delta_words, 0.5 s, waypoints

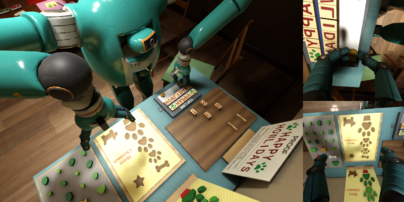R -134 399 150, 0 100 0, 78 0 63, 126, tips 0 -75 146, 12 74 147, -12 74 147. L 137 628 515, -1 100 1, -68 -1 74, 19, tips 0 18 146, 12 -18 147, -12 -18 147. Base. Camera 664, -2 85 53, 100 3 0

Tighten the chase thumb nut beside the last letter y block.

R right 0 L right 0 cw 17 close 18t500481492i500515494m500516494 B500500500
